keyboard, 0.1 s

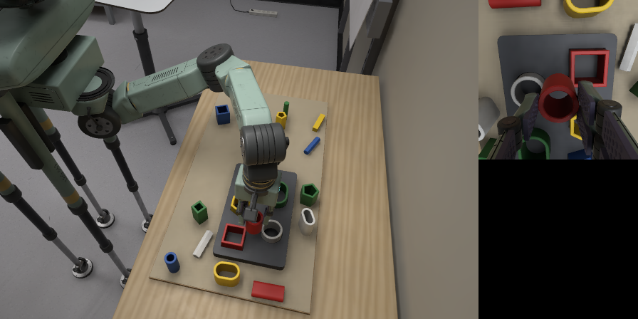R 37 689 380, -1 100 0, -97 -1 23, 38. Base. Camera 820, 0 79 62, 100 0 0

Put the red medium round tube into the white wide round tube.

> d12 f2 w1 x10
